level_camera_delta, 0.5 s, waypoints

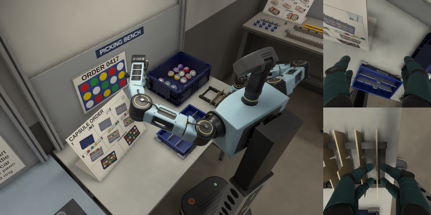R 479 1105 1115, 0 100 -1, 75 -1 -67, 13, tips 19 -15 131, 19 14 131, -19 14 131, -19 -14 131. L -115 910 984, 0 100 0, 29 0 96, 112, tips 18 66 131, 19 -66 131, -19 -66 131, -19 66 131. Base. Camera 1160, 0 72 69, 100 0 0

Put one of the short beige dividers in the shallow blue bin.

R500510500500500500493t500506500i500495500m500495500r500505500 L500500500t500500500i500500500m500500500r500500500 B500501499
